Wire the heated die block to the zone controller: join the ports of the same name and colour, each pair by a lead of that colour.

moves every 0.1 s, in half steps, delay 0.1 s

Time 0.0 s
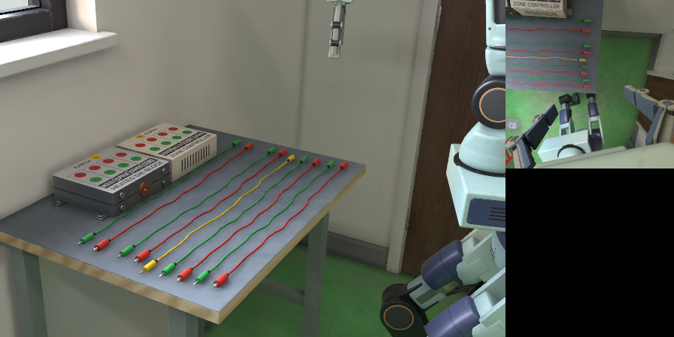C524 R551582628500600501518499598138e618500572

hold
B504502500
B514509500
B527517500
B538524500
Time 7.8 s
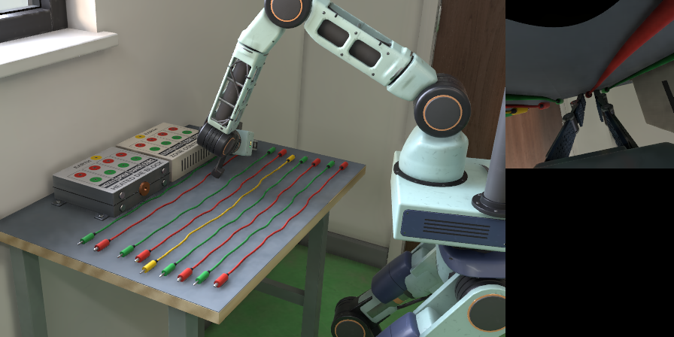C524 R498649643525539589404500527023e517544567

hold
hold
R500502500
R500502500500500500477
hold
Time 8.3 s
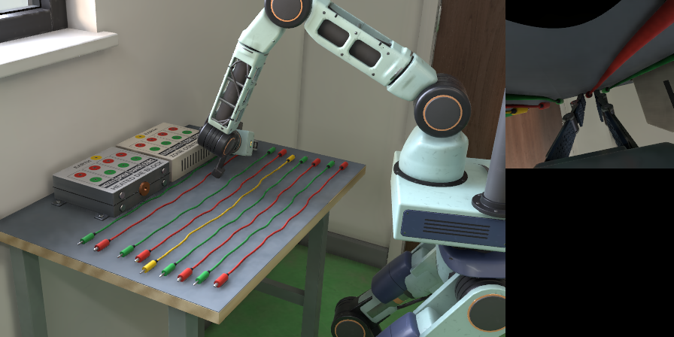C524 R498649643525539589404500527023e517544567

R503502499
R503502499
hold
hold
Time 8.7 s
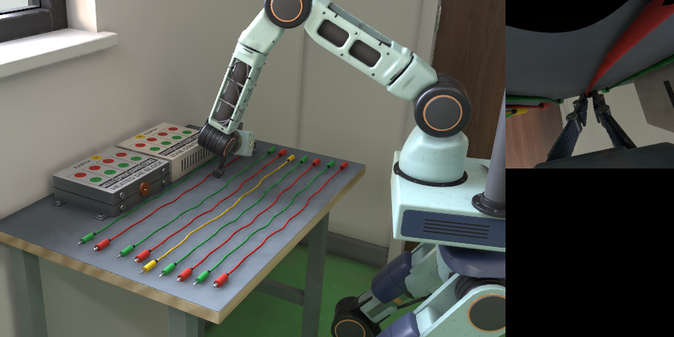C524 R498650643524539589404500526013e517544567

hold
hold
R499492497497502503500
R498478495493504506500
R493460491489508511500
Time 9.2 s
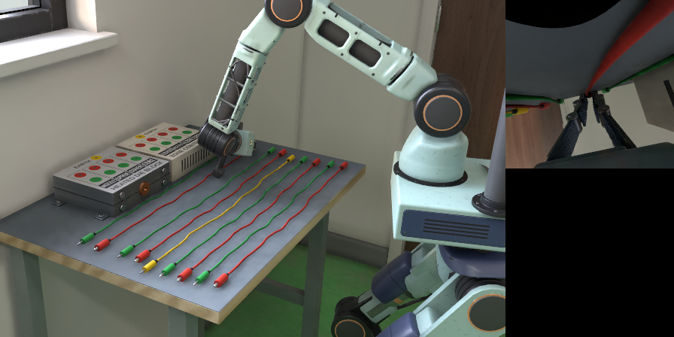C524 R498649643525540588404499527012e518543567

R489452489485512518500
R487448490481516522500
R484446492478518524500
R480448490478518524500
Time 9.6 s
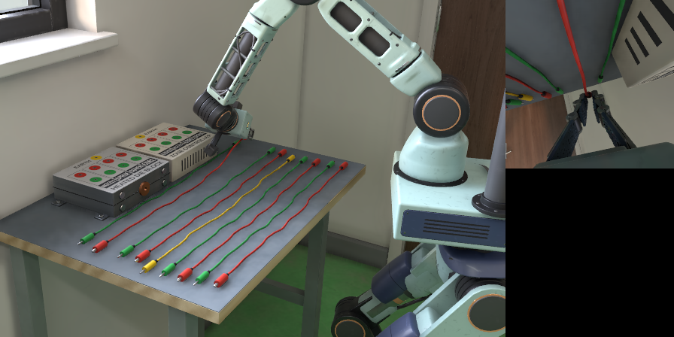C524 R496639641526552581407491535012e527532569

R479450492479518522500
R473454492478518524500
R469458492478518524500
R466462493480516524500
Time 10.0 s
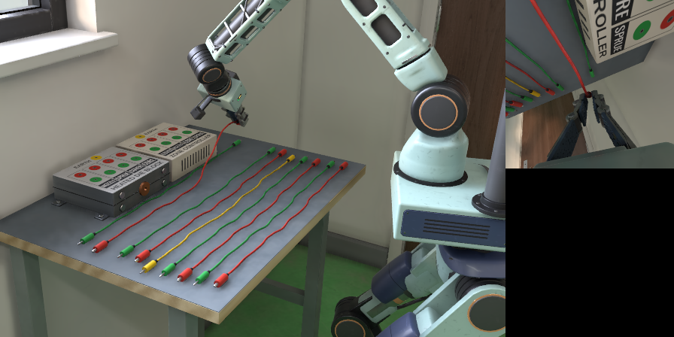C524 R492628639525569567415483550012e537522572

R464466494480516524500
R463470496478518524500
R459474495477518526500
R459478495477516526500
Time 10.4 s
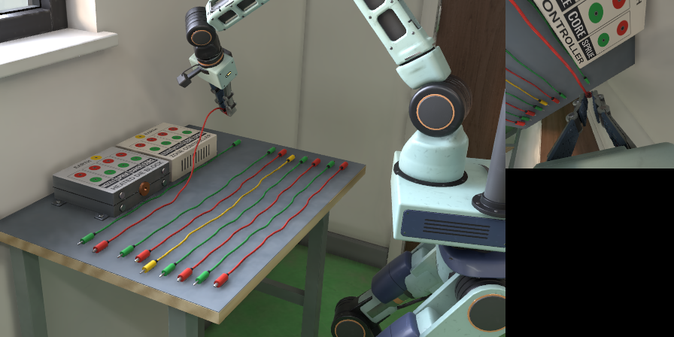C524 R484620637519583552426477564012e542520576

R459480495480516524500
R459484495480516524500
R459488495478516524500
R459490495478516524500
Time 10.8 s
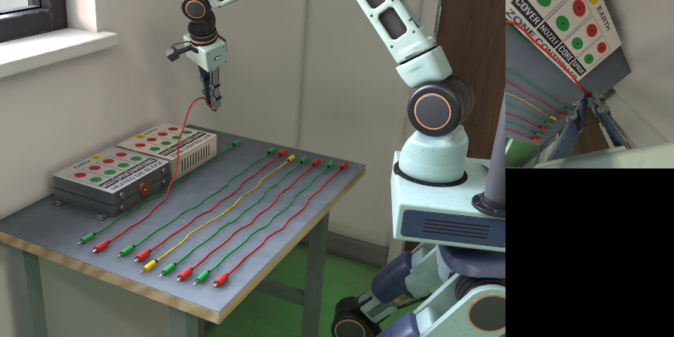C524 R474615636507594533441477578012e545520582

R459492495478518524500
R458494492477518526500
R460496493479518526500
R462498494479518526500
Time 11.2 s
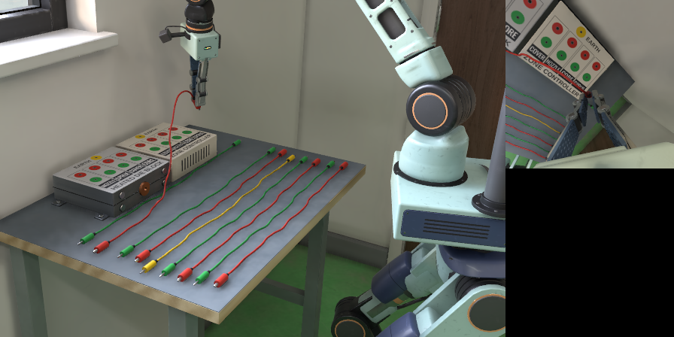C524 R466614635495598519454481587012e546522586

R462500494478516524500
R460502493478516524500
R460506493480516524500
R462510492480516524500
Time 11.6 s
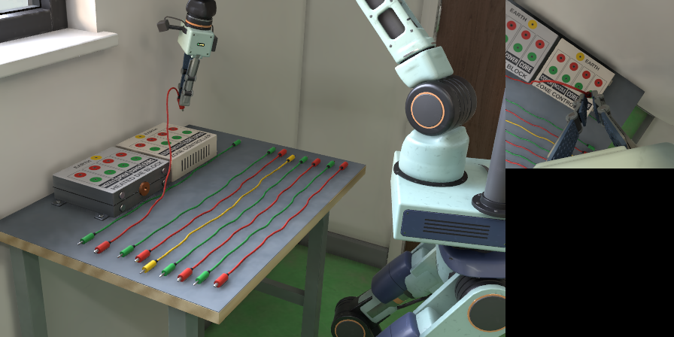C524 R457614633478598504469489595012e548524592

R464518494481516521500
R465524495485512516500
R470526495492506510500
R480524497
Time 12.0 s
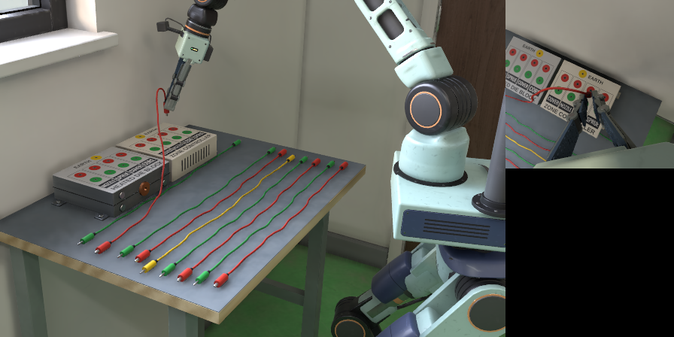C524 R449618632464593495481498598012e549527597

R487520499499500502500
R496514500
R498508499
hold
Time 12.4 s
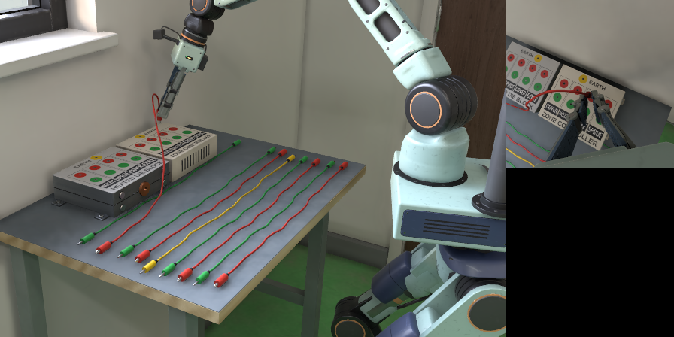C524 R446622631462592493482499598012e547530599

hold
hold
R504504501
R507508503501502503500
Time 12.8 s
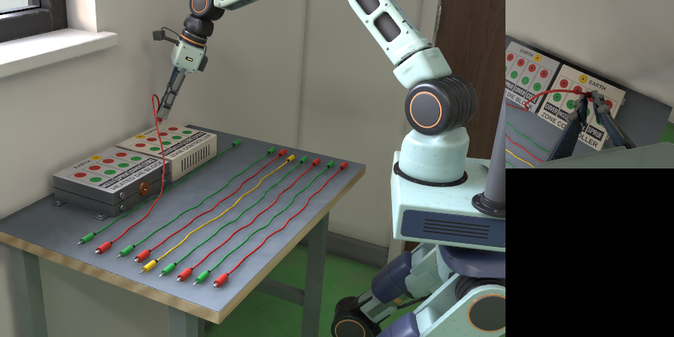C524 R446623631462592493481499598012e547530599

R507514503
R506516500501500503500
R502514501
R502508501502500501500
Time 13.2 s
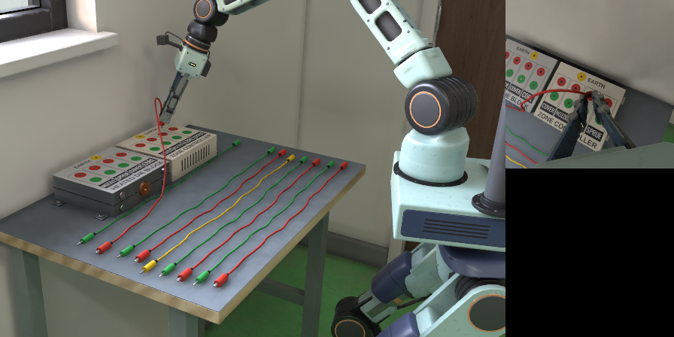C524 R447626631460591494482498598012e548529599

R500504500
R500504500
hold
R500502500
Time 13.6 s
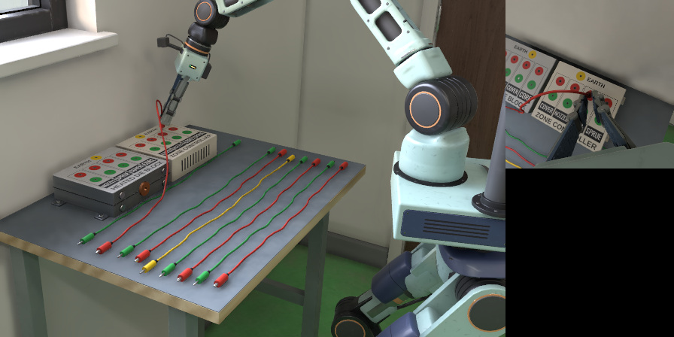C524 R447627632460591495482497598012e548529599

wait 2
R500508500498500499500
R500512500498498499500
R500514500
R500514500
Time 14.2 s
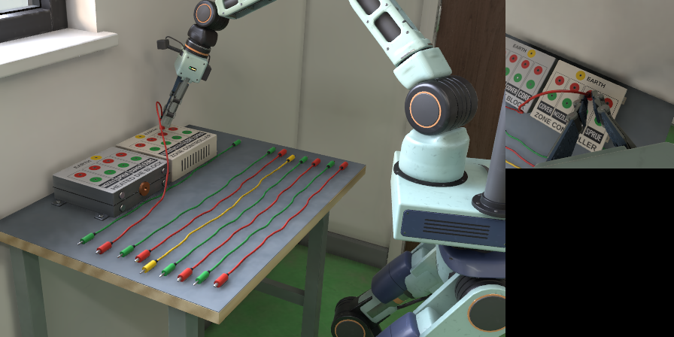C524 R447628632460592494482498598012e547530600

R500516500
R500518500
R502524501
R502528501
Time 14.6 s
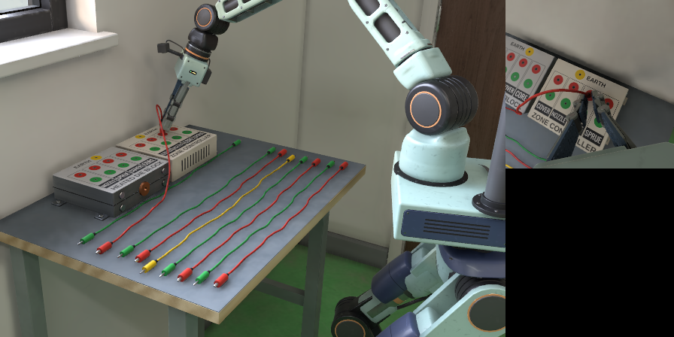C524 R447630632460591494481498598012e547531601

R502534501
R504532501
R504534501
R502532501
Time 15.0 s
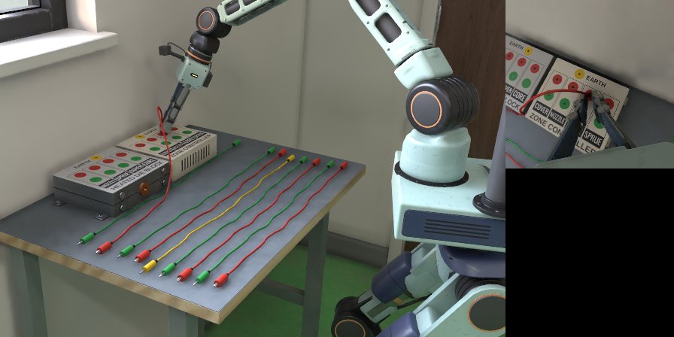C524 R447632632458591494481498598012e547532602

R500518500
R498506499
R498502499
hold
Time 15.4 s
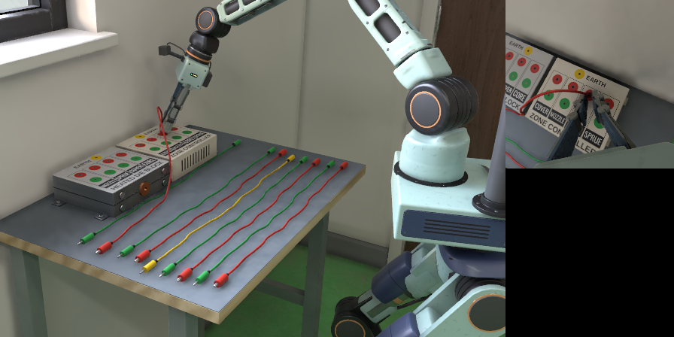C524 R447632632459591494481498598012e547531601

hold
R500502500501500498510
R500502500501500498508
hold
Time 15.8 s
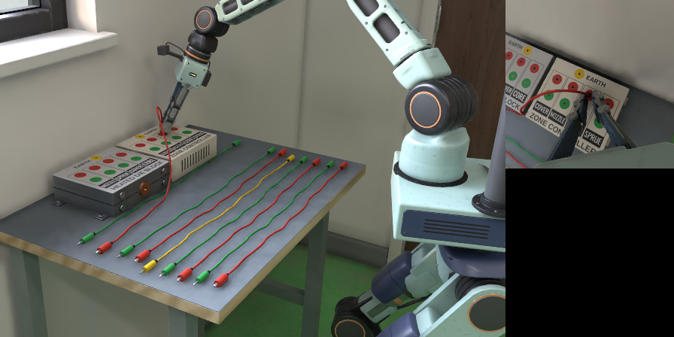C524 R447632632460592494481498598014e547532601

hold
R502494501
R506482502
R512462502
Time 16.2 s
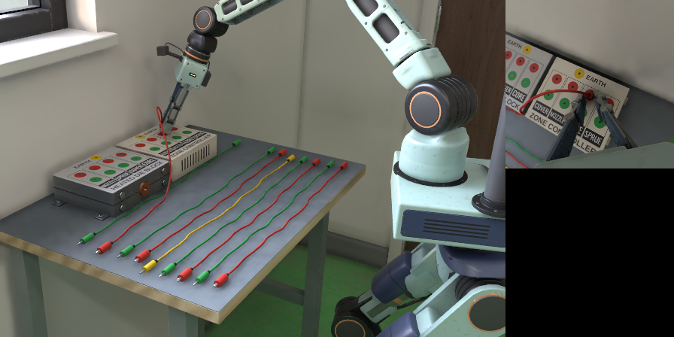C524 R447632632461592494481498598021e547531601

R518442503
R525432503
R525430503
R520438503
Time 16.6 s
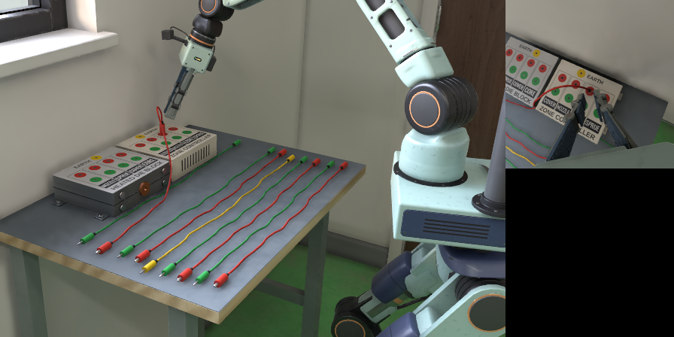C524 R451620632460592495481498598021e551526598

R514456503
R508476501498500499500
hold
R500498500
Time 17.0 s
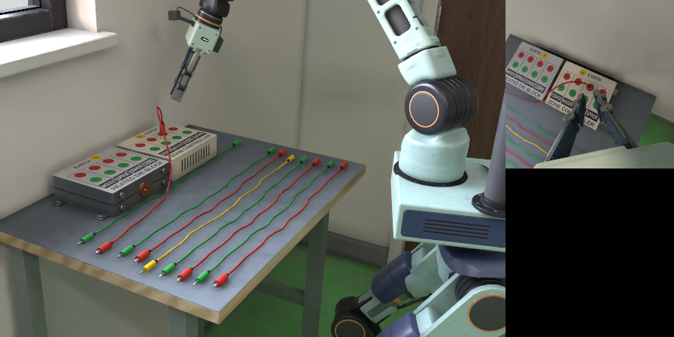C524 R455610633461592494482499598021e555521596

hold
hold
R497500490496504499500
R495500479493508495500
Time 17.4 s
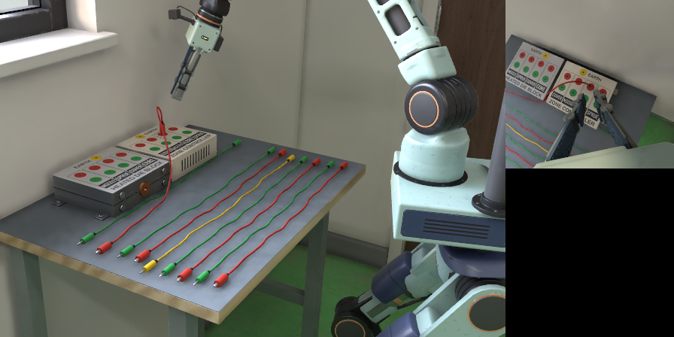C524 R455610633461592494482499598021e555522596

R494500461488514491500
R492500448482520486500
R490498438478522485500
R489498435479522483500
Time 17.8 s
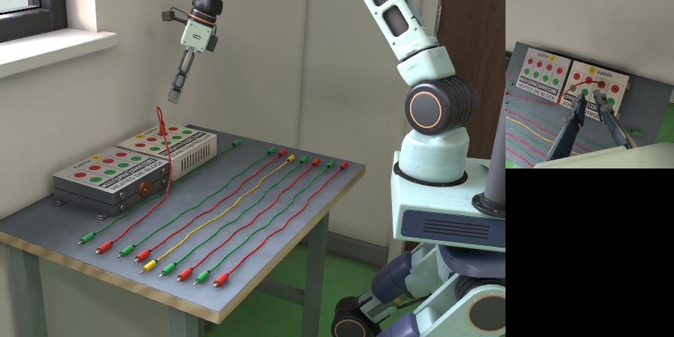C524 R453610622468594487497513599021e551522592

R489498435479524483500e475510492
R487498435479524483500
R489498435476524484500
R489498435476524484500
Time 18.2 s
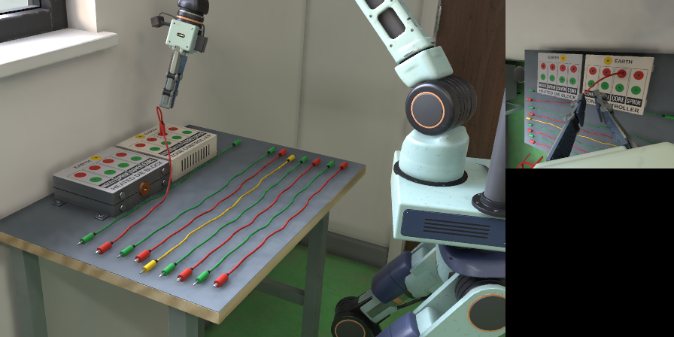C524 R451609609475594478515526595021e547524591

R490500438479524483500
R488498437479524483500
R489498435478524485500
R489498435478524485500
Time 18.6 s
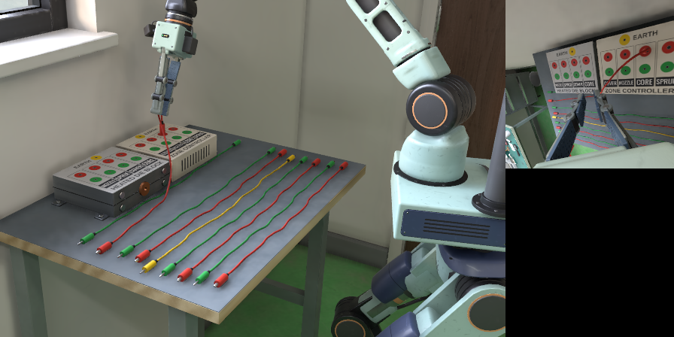C524 R448609595482592466536538585021e542526589

R488498437476524484500
R486498437476524484500
R488498437478524485500
R488498437478524485500
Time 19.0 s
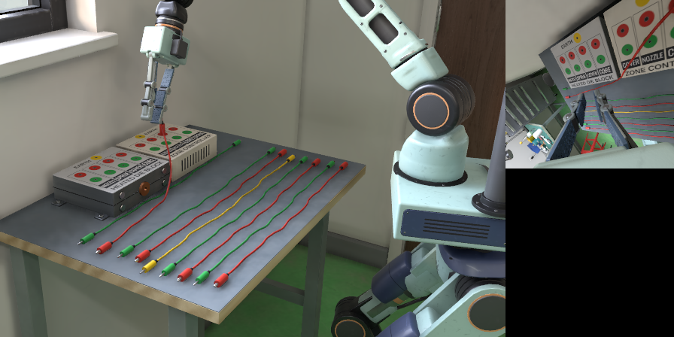C524 R445609581485587454556546569021e538529587

R488498437478524485500
R487498439476524484521
R488498437476524484500
R488500437479524483500
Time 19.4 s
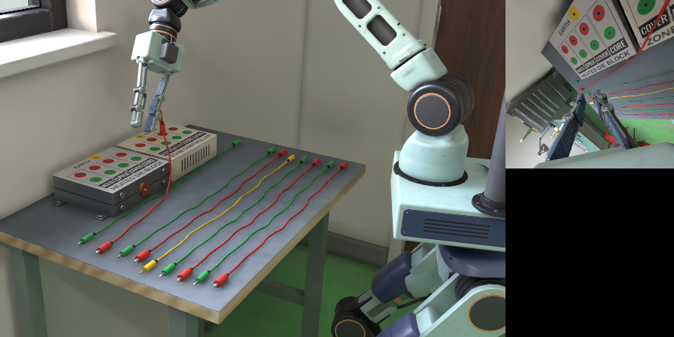C524 R442608565485579441574548546033e535531585

R490500438479524483500
R489500440478524485500
R487502439478524485500
R487506439478524485500
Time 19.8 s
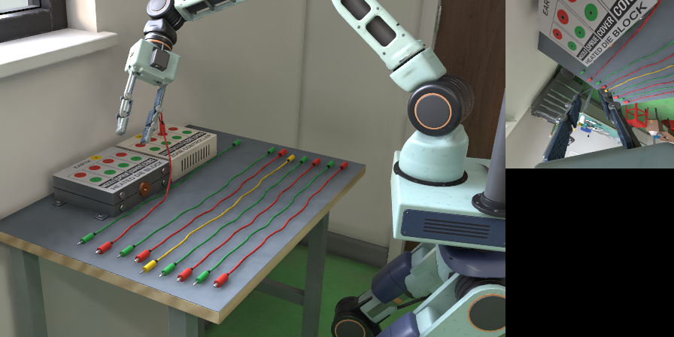C524 R440608553483572432585545526042e534531584

R488512442478524485500
R489518444478524485500
R489524446478524485500
R489530451478524485500
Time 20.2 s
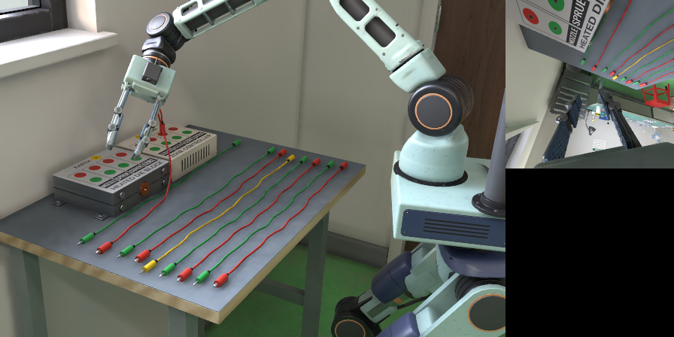C524 R438611540478562425593537503042e532532583

R492538454478526485500
R493544457478526485500
R493548463478524485500
R493554467479524483500
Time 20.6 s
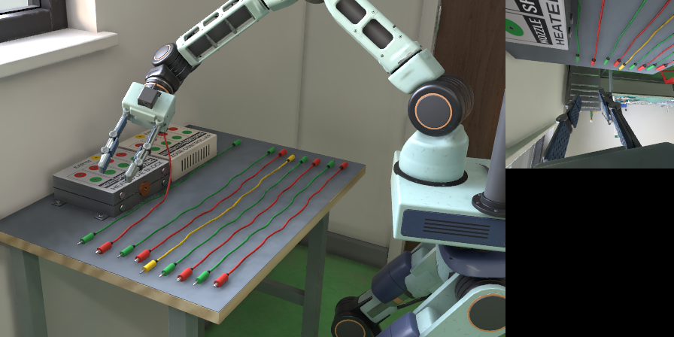C524 R436622529469551420595522477042e529537585

R494554472479524483500
R495554474478524485500e488542530
R495550479482522486500e490544532
R498542484485516490500e491536522
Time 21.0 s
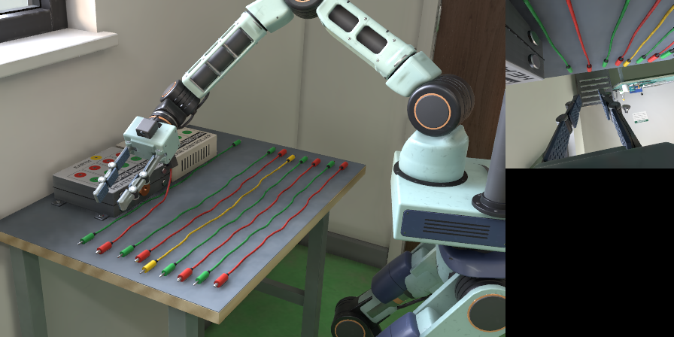C524 R435632524461543418592507460042e527543589

R498528489490510494500e491524512
R498520493495506496500e495516509
R499512497499504497500e498510506
R501506498e499504502
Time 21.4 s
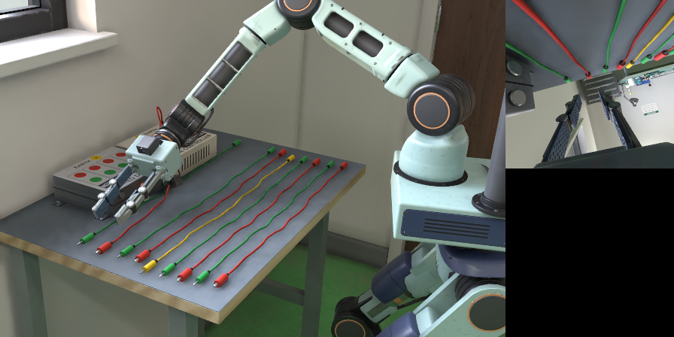C524 R434638521457539418589500454042e525549593

R501502498
hold
hold
hold
R498504495500500500477
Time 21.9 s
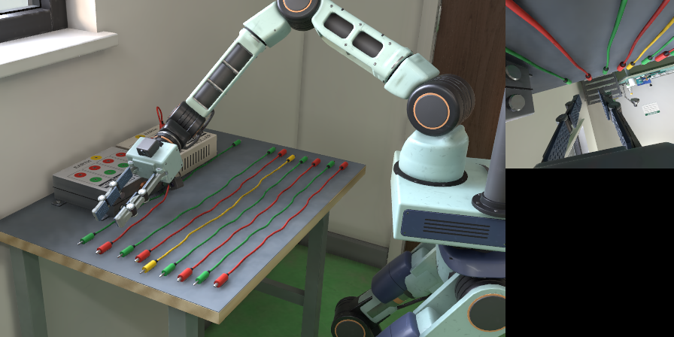C524 R434639521457539419588500453042e525550593

R499510487
R498522478
R496530473
R494534476
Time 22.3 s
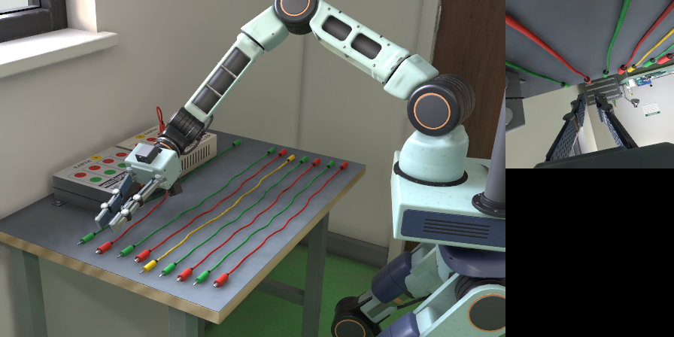C524 R434642518457539419588500453018e523552593

R496532481499500502500
R498524489
R500514496
hold
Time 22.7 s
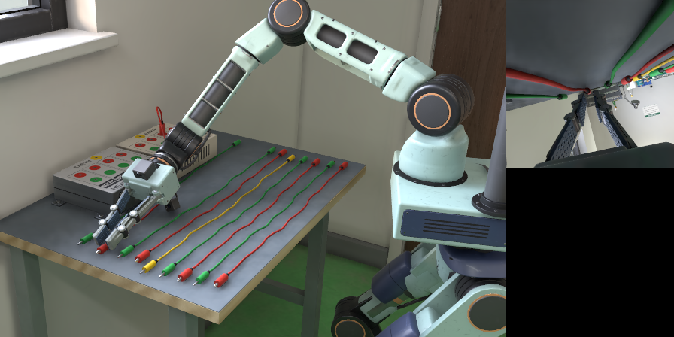C524 R433648514457538418589500453019e520558592

hold
R500500500
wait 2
R500506500
R500510500
R500512500
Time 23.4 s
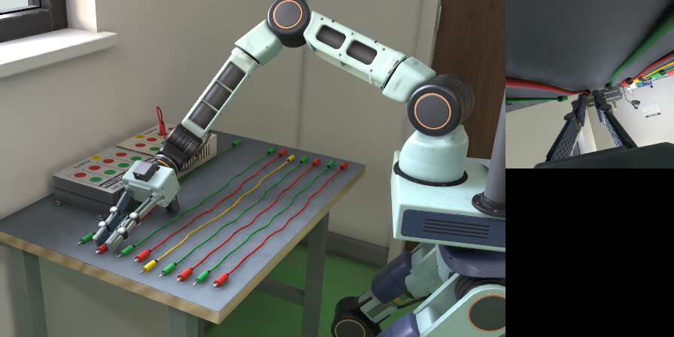C524 R433649514457539418588500453019e520559592

R500510500
R500512500
R500502500500500500500
R500502500501500498500
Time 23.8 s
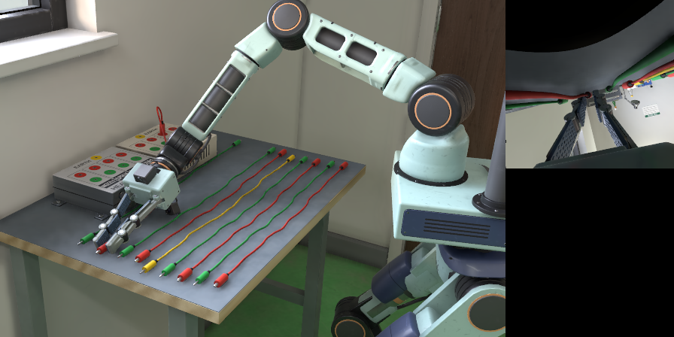C524 R433650514457538418588501453019e520560593

hold
hold
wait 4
R500504500501500498481
hold
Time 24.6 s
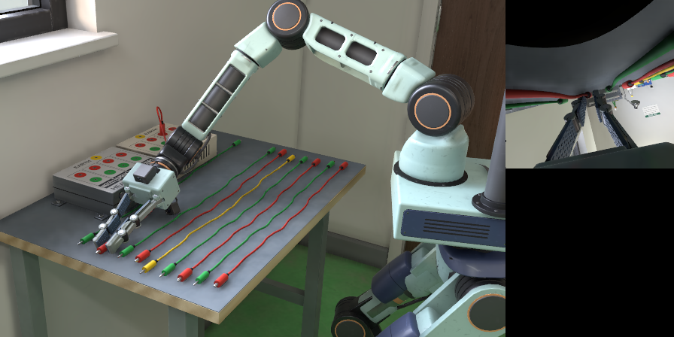C524 R433650514457538418589500453019e520560593

hold
hold
hold
hold
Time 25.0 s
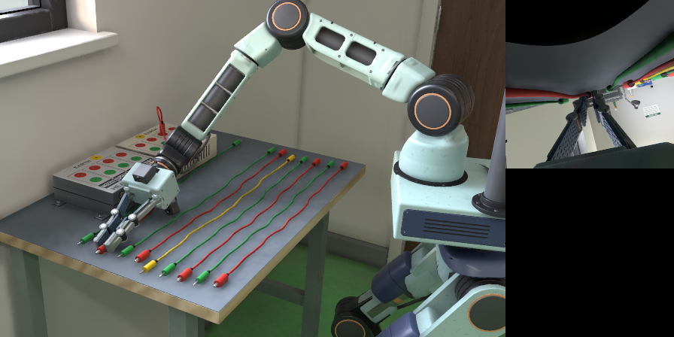C524 R432650514457538418588500453013e520560593

hold
hold
R503490503504498500500
R505472510509496499500
R504444519516492498500
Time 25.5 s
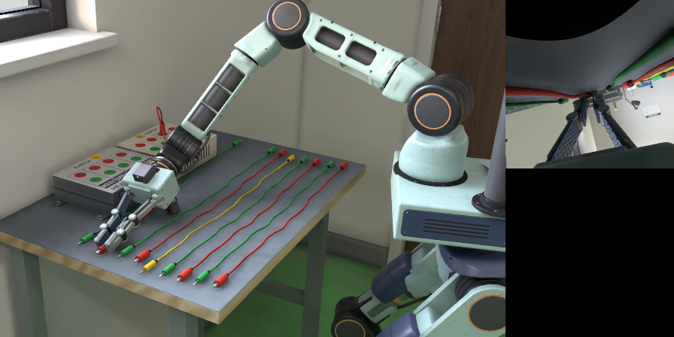C524 R433649514457539419589501454012e520559592

R503426525524488499500
R503420531530486499500
R501420541535486499500
R496424548536486497500
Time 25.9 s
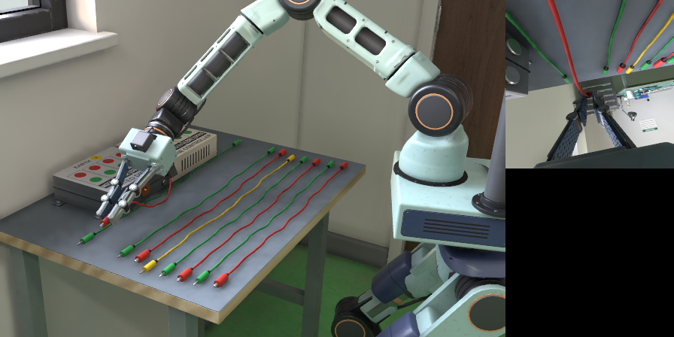C524 R434633521464556425592508462012e527536580

R495428552536486497500
R494436555535484499500
R491440561535484499500
R491446563535486499500
